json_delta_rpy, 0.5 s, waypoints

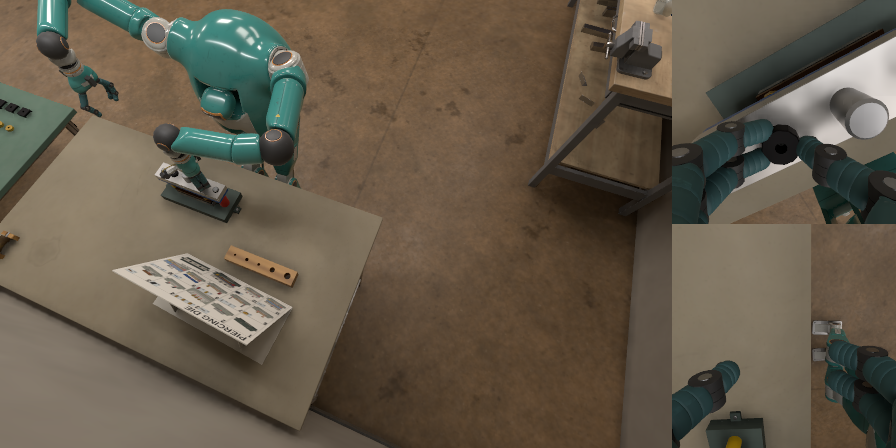R 290 -373 1069, 0 0 -100, -100 0 0, 62, tips 0 -40 145, 12 39 147, -12 39 147. L 411 55 1000, 0 -1 -100, -53 -85 1, 16, tips 0 17 144, 12 -16 146, -12 -16 146. Base. Camera 780 714 1983, -36 -17 -92, -37 93 -2

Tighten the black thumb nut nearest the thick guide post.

{"right": {"position": {"x": -0.2, "y": 0.0, "z": -0.1}, "grip": 0.50, "thumb": {"thumb_x": 0.0, "thumb_y": 0.3, "thumb_z": 0.1}, "index": {"index_x": 0.0, "index_y": 0.3, "index_z": 0.0}, "middle": {"middle_x": 0.0, "middle_y": 0.3, "middle_z": 0.0}}, "left": {"position": {"x": -1.0, "y": 1.9, "z": 0.9}, "rotation": {"roll": 0.1, "pitch": -0.4, "yaw": -67.7}, "grip": 0.01, "thumb": {"thumb_x": 0.0, "thumb_y": -25.6, "thumb_z": -12.7}, "index": {"index_x": 0.0, "index_y": 20.2, "index_z": -9.3}, "middle": {"middle_x": 0.0, "middle_y": 21.0, "middle_z": -9.3}}, "base": {"forward": 0.0, "left": 0.1, "turn_left": 0.0}}
